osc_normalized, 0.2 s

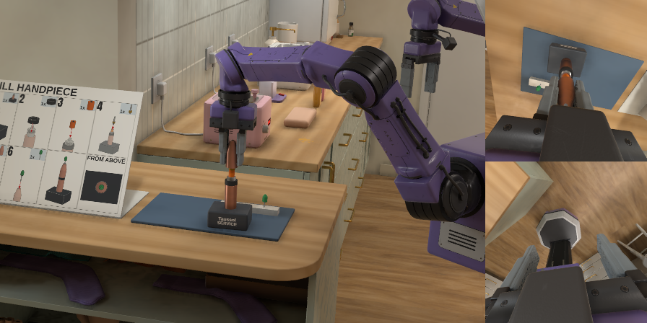R 397 -149 266, 0 0 -100, 0 -100 0, 94. L 489 403 162, 0 0 -100, 80 60 0, 26. Base. Camera -739 1568 676, 68 -67 -29, -69 -72 4

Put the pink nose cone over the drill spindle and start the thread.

[0.000, 0.000, 0.000, 0.000, 0.000, 0.000, -1.00, -0.004, 0.002, -0.057, 0.000, 0.000, 0.000, 0.66, 0.000, 0.000, 0.000]
